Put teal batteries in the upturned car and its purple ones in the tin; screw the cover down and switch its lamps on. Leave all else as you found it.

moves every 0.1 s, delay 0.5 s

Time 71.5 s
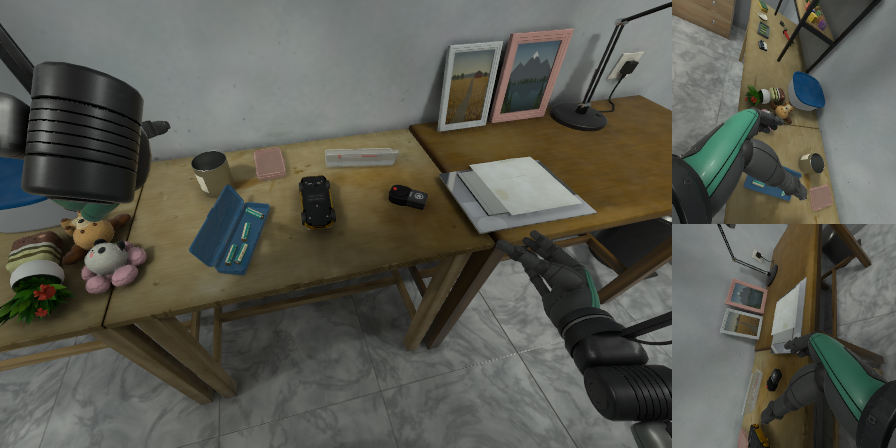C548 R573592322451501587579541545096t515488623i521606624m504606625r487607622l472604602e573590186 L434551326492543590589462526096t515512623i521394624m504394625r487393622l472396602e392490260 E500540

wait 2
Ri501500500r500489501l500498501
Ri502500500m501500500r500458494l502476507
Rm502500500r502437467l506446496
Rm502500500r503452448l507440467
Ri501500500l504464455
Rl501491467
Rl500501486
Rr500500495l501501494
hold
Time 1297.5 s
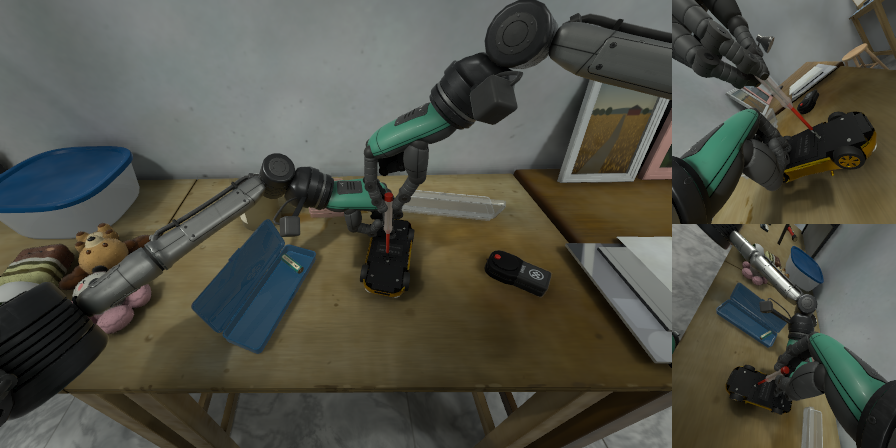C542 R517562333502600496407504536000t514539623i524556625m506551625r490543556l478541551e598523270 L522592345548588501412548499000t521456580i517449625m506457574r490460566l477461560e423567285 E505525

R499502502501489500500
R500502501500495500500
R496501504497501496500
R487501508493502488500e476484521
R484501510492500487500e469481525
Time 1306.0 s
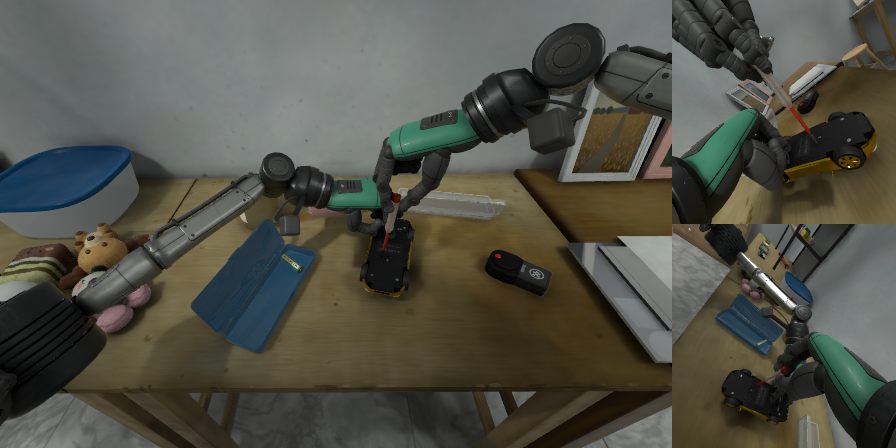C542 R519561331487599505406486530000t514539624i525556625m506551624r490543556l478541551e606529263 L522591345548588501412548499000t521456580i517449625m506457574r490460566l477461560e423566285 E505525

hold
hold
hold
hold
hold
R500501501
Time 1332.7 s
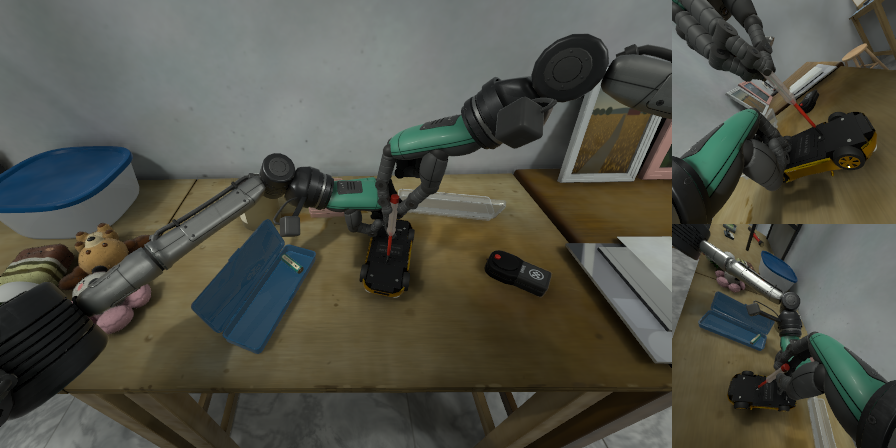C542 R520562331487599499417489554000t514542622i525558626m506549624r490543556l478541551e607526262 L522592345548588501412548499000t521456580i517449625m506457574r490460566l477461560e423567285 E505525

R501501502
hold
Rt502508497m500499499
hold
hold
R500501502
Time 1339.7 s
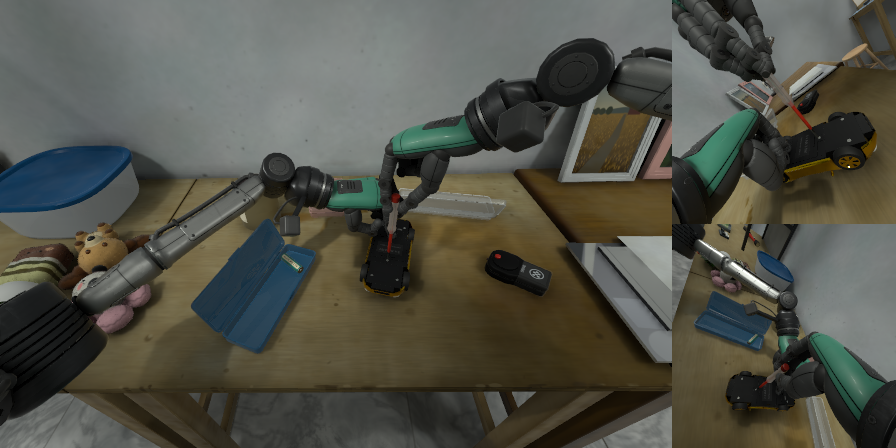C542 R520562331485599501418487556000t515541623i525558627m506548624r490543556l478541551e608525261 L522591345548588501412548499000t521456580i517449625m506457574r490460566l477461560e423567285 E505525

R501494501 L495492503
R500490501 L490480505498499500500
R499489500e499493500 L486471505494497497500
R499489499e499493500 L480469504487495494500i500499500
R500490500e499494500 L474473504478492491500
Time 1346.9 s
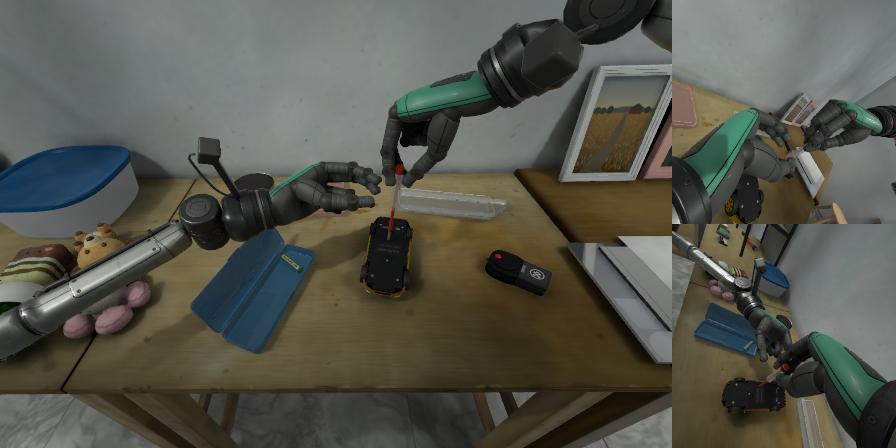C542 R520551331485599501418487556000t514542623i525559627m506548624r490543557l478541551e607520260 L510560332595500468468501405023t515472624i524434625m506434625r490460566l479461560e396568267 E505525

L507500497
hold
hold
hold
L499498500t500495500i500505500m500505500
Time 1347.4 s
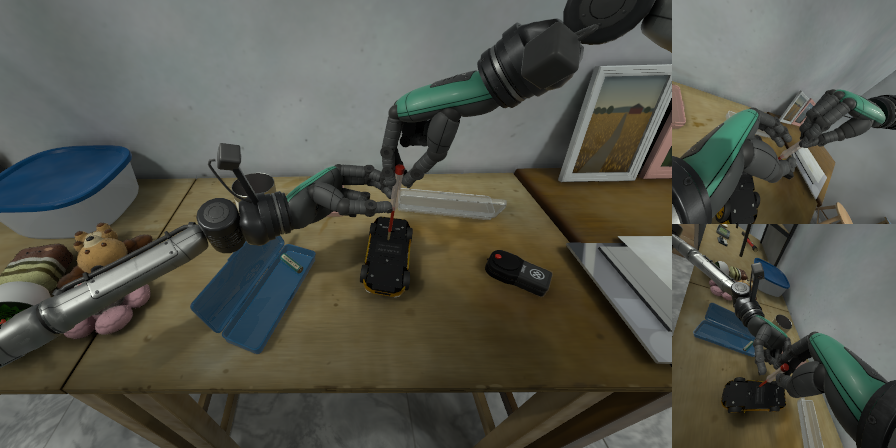C542 R520551331485599501418487556000t514542623i525559627m506548624r490543557l478541551e607520260 L516561331595503468468504405023t515472624i524434625m506434625r490460566l479461560e398568269 E505525

L500497500
Li500505500m500505500
Lt500496500i500505500m500505500
Li500505500m500505500
Lt500496500i500505500m500505500
Lt499500500i500501500m500501500
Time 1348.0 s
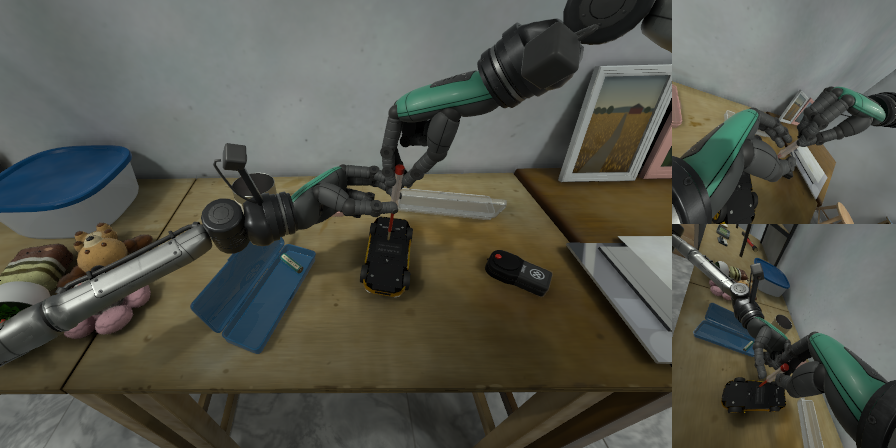C542 R520551331485599501418487556000t514542623i525559627m506548624r490543557l478541551e607520260 L517560330595504468468504405018t515470624i524437625m506436625r490460566l479461560e399568270 E505525

Lt500495499i499503499m500501499r500500499l500500499
Lt501491497i499505498m500503498r500500497l500500497
Lt501488496i499506497m500505497l501500497
Lr500500497l501499497
Li499507498m499506498r500500497l501499497
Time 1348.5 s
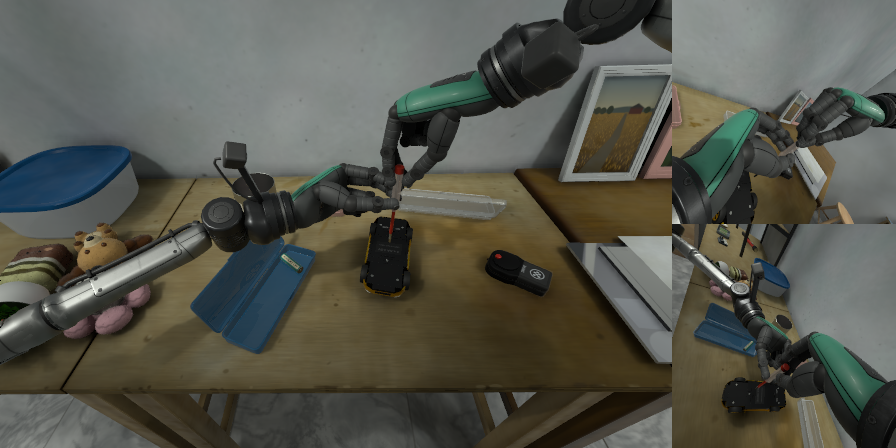C542 R520551331485599501418487556000t514542623i525559627m506548625r490543557l478541551e607520260 L518560330595504468468504405009t515466625i524442626m506443626r490460566l479461560e399568270 E505525

Lr500500497
Lr500500497l500500498
hold
Rt500503499i499496499 Lt501489497r500499497l500500498
R500499501t500501500i500499500m500500499
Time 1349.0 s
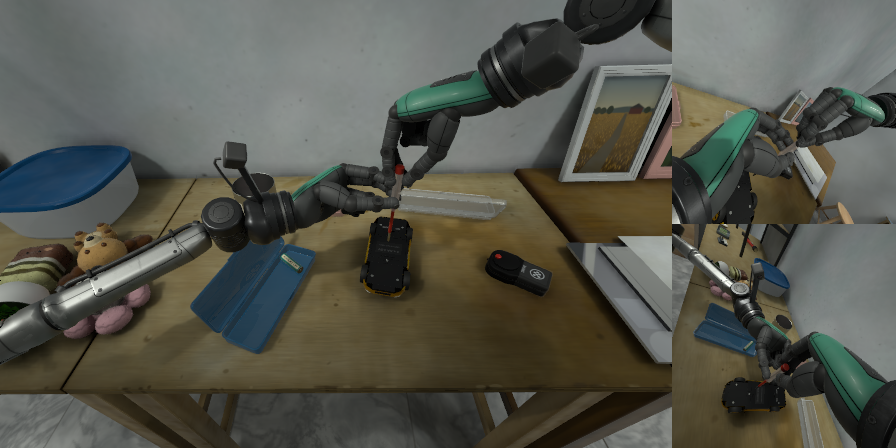C542 R520551331485599501418487556000t514542623i525559627m506548625r490543557l478541551e607520260 L518560330595504468468504405007t515464624i524442625m507442625r490460562l479460556e399568270 E505525

Rt500499500i500501500m500501500
R499499502t500498500i499502500m500502500 Lr499499498l500499499
Rt500497500m500503501
Rt500497500i499502500m500504501
Rt500491500i500507499m500513501r500499502l500499501
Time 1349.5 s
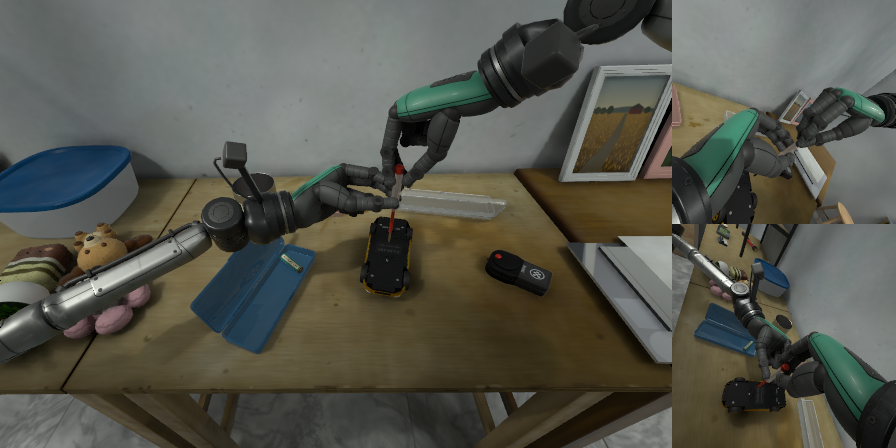C542 R520551331485599501418487556000t514541624i526559627m506549625r490543557l478541551e607520260 L518560330595504468468504405007t515465624i524442626m506443625r490459558l479460553e399568270 E505525

Rt501488500i499507498m500515500r500497504l500498505
Rt501491501i499504499r500498506
Ri499500499r500500504
Rr500499503l501500502
Ri500499500r500500502
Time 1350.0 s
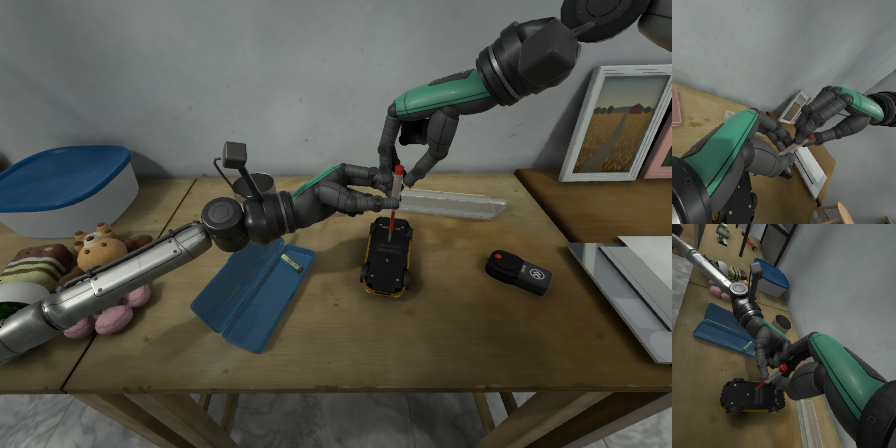C542 R520551331485599501418487556005t514537624i525563627m506553625r490543557l478541551e607520261 L518560330595504468468504405007t515465624i524443626m506443625r490458556l478459552e399568270 E505525

Rr500500502l500500502
Rr500500502l500500502
hold
R500499500500501500500
R499499499500507498500
R498499498500514497500l500500501
R498498497501519496500
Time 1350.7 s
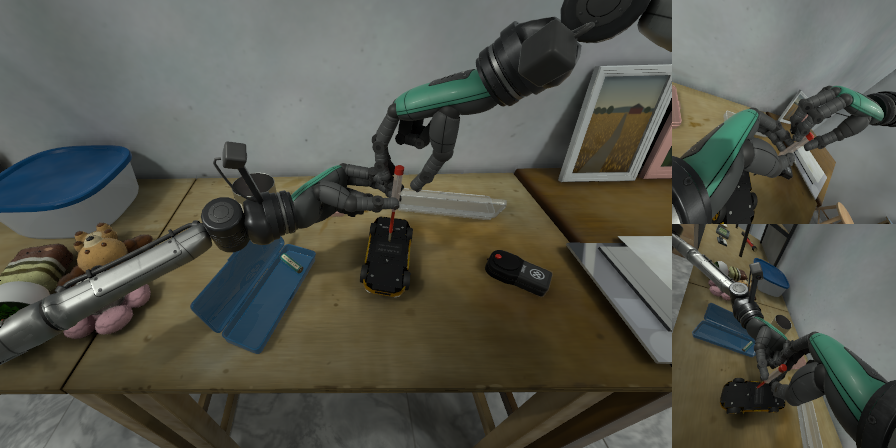C542 R520551331485599501418487556025t515527625i524567625m506566625r490540565l478539558e607520261 L518560330595504468468504405007t515465624i524443626m506443625r490458556l478459552e399568270 E505525

R498498498501520495500
R497498498501519495500
R497499498501519495500e493483501
R497499498501519496500
R498498498501518496500
R499499499500512497500
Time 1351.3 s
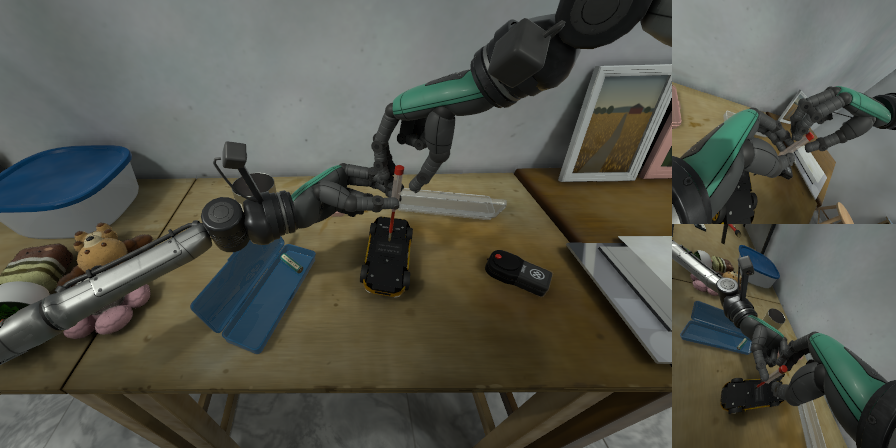C542 R519550331489599503428490569025t515527625i524567625m506567625r490540566l478539560e607517260 L518560330595504468468504405007t515465624i524443626m506443625r490458556l478459552e399568270 E505525

R499499500
hold
hold
hold
Rt500507500i500495500m500496501
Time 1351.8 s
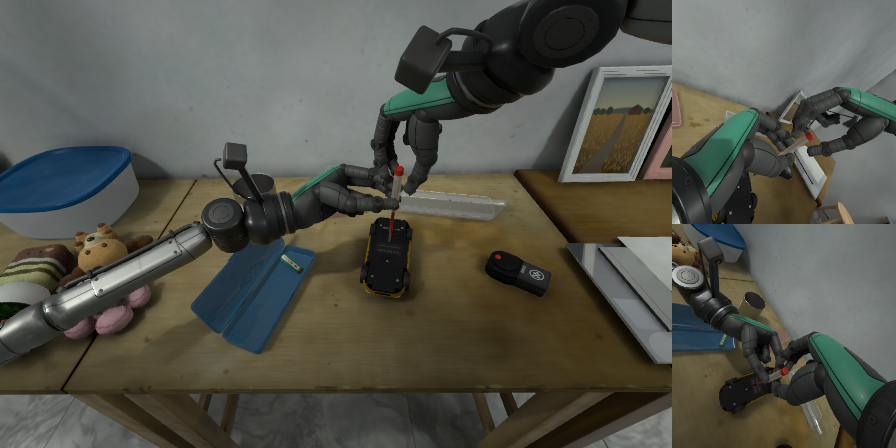C542 R519550331499600507454493588025t515527625i524567625m506567625r490540566l478539560e603510261 L518560330595504468468504405007t515465624i524443626m506443625r490458556l478459552e399568270 E505525

hold
Rt500507500i500494500m500495500
Rt500506500i500494500m500494500
Rt500506500i500494500m500494500
Rt500506500i500494500m500494500
Rt500501499i499494499m500494499
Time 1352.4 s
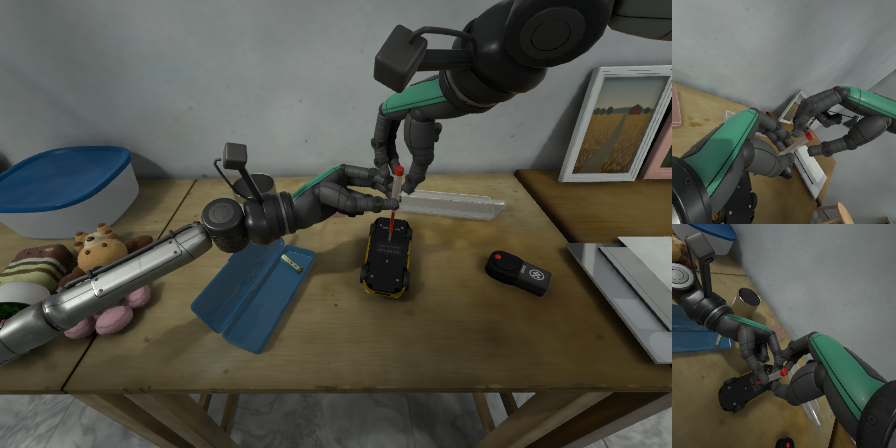C542 R518550331500600507458494590023t515528625i524566626m506566625r490540566l478539560e602509261 L518560330595504468468504405007t515465624i524443626m506443625r490458556l478459552e399568270 E505525

Rt500503499i499497499m500498499
Rt501510497i499497498m500498498l501500499 L500499499
Rt502516495i499496498m500497498r500501498l501500497
Rt502518494i498493498m500494497r500500497
Rr500500497l500500497
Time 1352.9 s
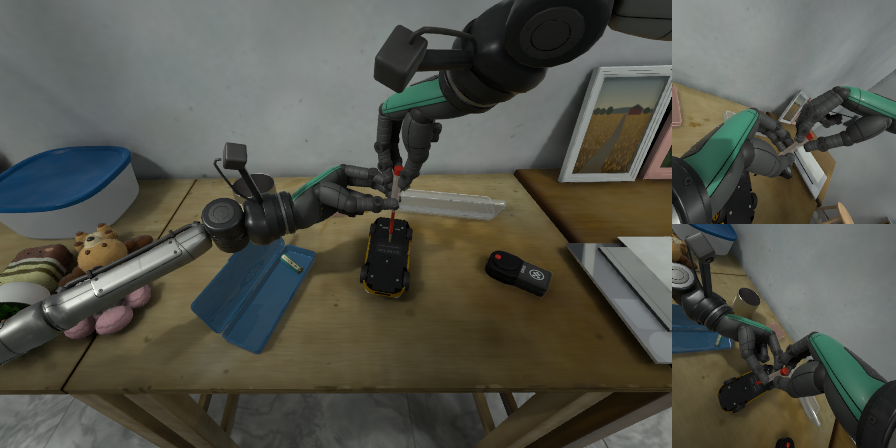C542 R518550331500600507458494590005t515537625i524557626m506557626r490540566l478539560e602509261 L518560330595504468468504405007t515465624i524443626m506443625r490458556l478459552e399568270 E505525

Rt501515495i498491497r500500497
Rr500500497l501500498
Rr500500497l501501498
hold
Ri498493497r500501497l500500498
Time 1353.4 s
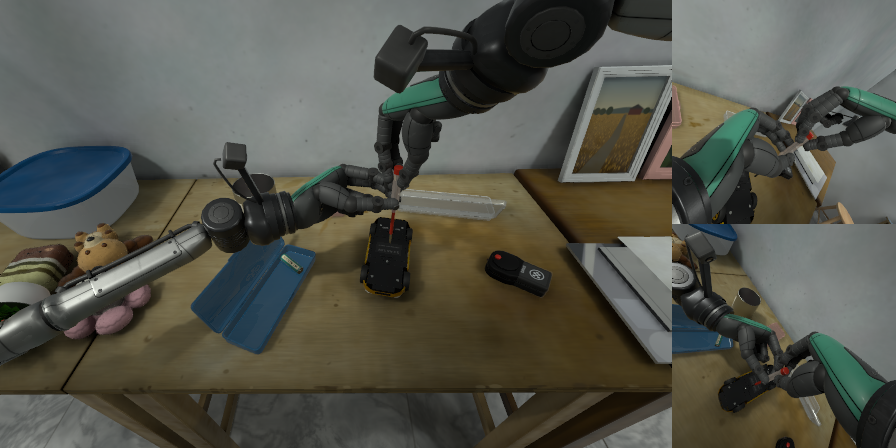C542 R518550331500600507458494590003t515539625i524557626m506556625r490540564l479539557e602509261 L518560330595504468468504405007t515465624i524443626m506443625r490458556l478459552e399568270 E505525

hold
Rr499501498l500500498
Lt501488496i498507497r500499499l500499499
hold
Rr500501499l500501499
hold
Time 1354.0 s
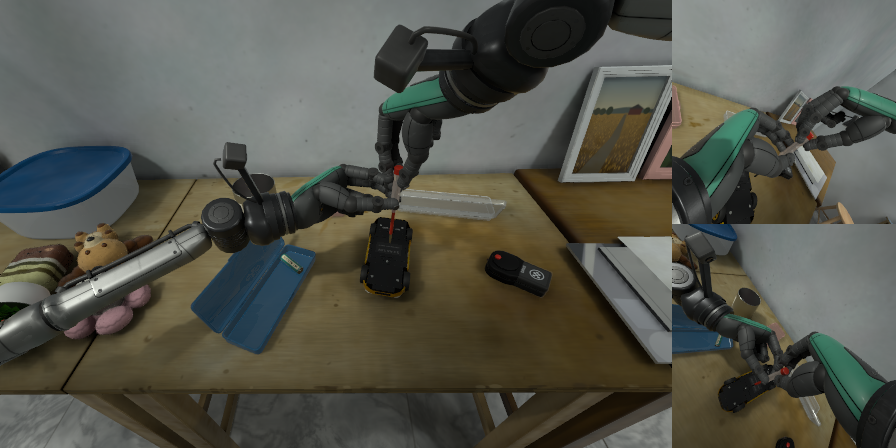C542 R518550331500600507458494590002t515538625i524556626m506556625r491540558l479540553e602509261 L518560330595504468468504405007t515465624i524443626m506443625r490458556l478459552e399568270 E505525

hold
Rr500502499l500501500 Lt501494498i499504499m500502499
Lt500501500i500501500m500501500
Li500499500m500499500
Lt500501500i500498500m500498500
Lt500501500i500498500m500497500
Lt500503500i500497500m500497500
Lt500506500i500494500m500493500r500502503l501502503
Lr500502506l500501503
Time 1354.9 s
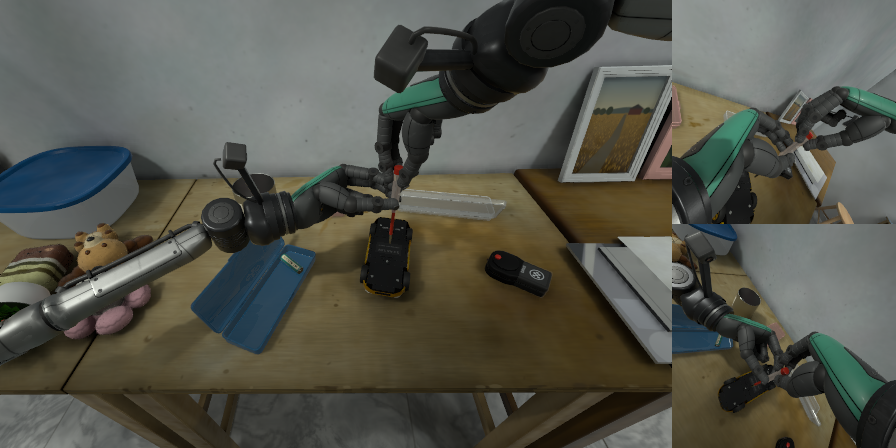C542 R518550331500600507458494590002t515539625i524556626m506556625r490543556l478542551e602509261 L518560330595504468468504405008t515466624i524442626m506443625r490457555l478458551e399568270 E505525

Lt500503500r500501504l501502505
Lr500500506
Ll500500502
Lr500500504l500500502
hold
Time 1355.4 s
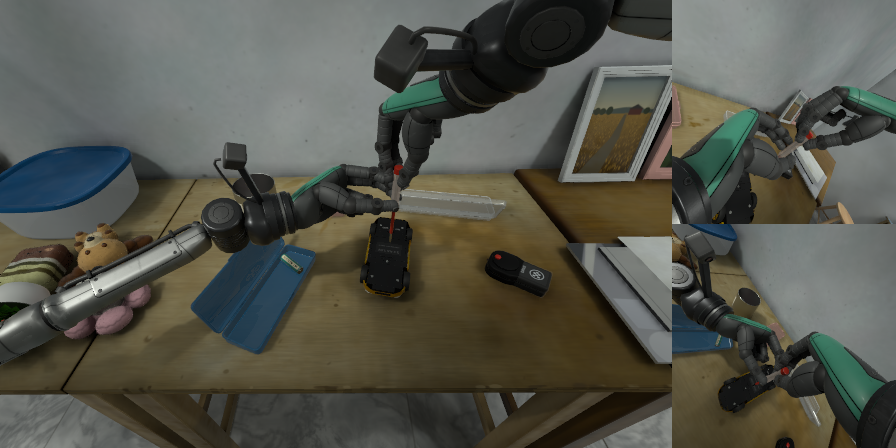C542 R518550331500600507458494590002t514539625i524556626m506556625r490543556l478542551e602509261 L518560330595504468468504405017t515470624i524438626m506438626r490458556l478459551e399568270 E505525

Ll500500502
Lr500500501
Ll501500501
hold
hold
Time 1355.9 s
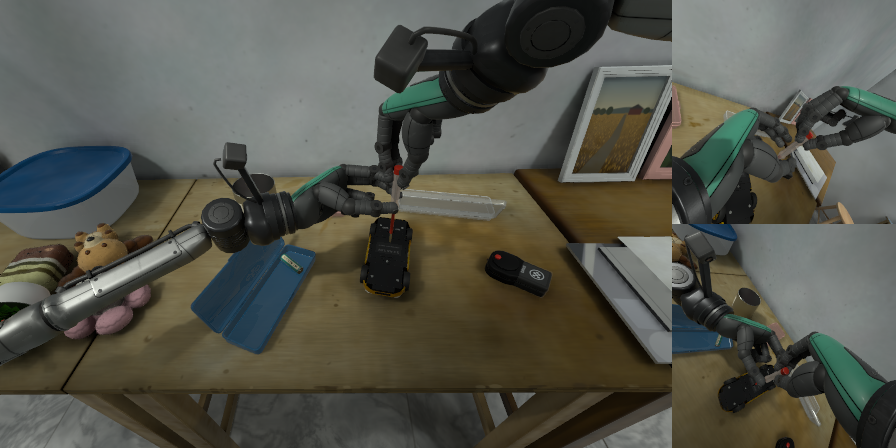C542 R518550331500600507458494590002t514539625i524556626m506556625r490543556l478542551e602509261 L518560330595504468468504405024t515473624i524434626m506434626r490459565l478460557e399568270 E505525

L485499505l500501501
L470498509e489500489
L460498512e486499487
L463498511e488499489
L476499508
L491499503
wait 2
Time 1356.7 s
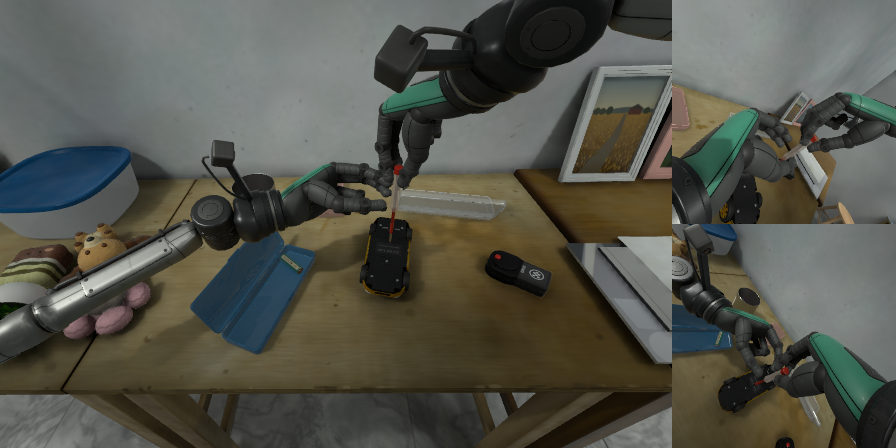C542 R518550331500600507458494590002t514539625i524556626m506556625r490543556l478542551e602509261 L512560332595504468468504405024t515473624i524434626m506434626r490460566l479461560e397568268 E505525

hold
Lt504498500i501495500m500499500
Lt527487497i502474500m501488503r500501504l500500501
Lt546467485i503453494m500455502r498491534l500500514
Lt544451469i502438477m499437492r494449553l492477540
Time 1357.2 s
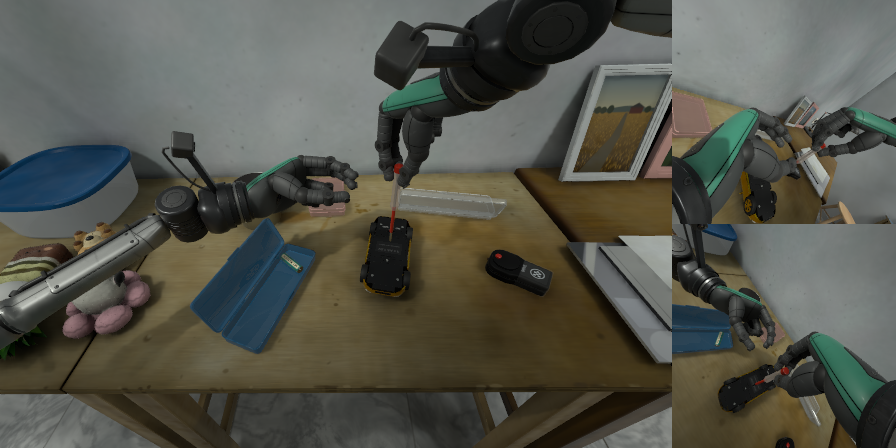C542 R518550330500600507458494590002t514539625i524556626m506556625r490543556l478542551e602509261 L502559335595504468468504405024t515473624i524434626m506434626r490460566l478461560e393567264 E505525

Lt519444458i500456477m498433474r493406530l482434535
Lt496454463i500476482m498459476r494414498l481421508
Lt486473479i500491492r499453482l487446486
Lt491491494i499500501m500497497r500487491l496481487
Lt496507506i493523518m499522515r501506504l498499498
